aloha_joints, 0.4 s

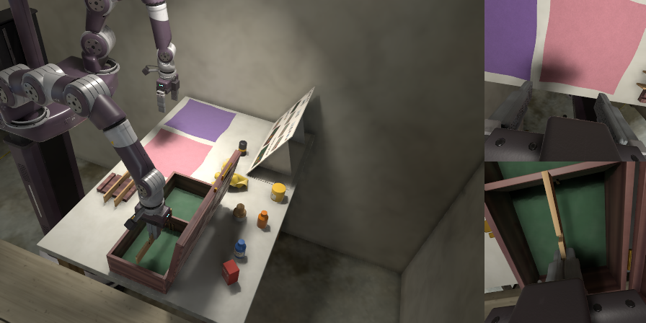R joints 10 68 -1 77 1 35 -100, 548 -270 112, 0 1 -100, 100 0 0, 5. L joints 19 12 32 125 1 10 -20, 302 269 211, 1 0 -100, -1 -100 0, 94. Torso joints 826. Base. Camera 958 -878 1060, -19 73 -66, 93 34 11
[0.325, 0.207, 0.564, 2.188, 0.015, 0.175, -0.350, 1.00, 0.168, 1.190, -0.012, 1.344, 0.013, 0.618, -1.746, 0.05, 0.826, 0.000, 0.000, 0.000]

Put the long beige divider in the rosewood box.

[0.325, 0.207, 0.564, 2.188, 0.015, 0.174, -0.350, 1.00, 0.169, 1.221, -0.006, 1.321, 0.013, 0.601, -1.747, 0.00, 0.826, 0.000, 0.000, 0.000]
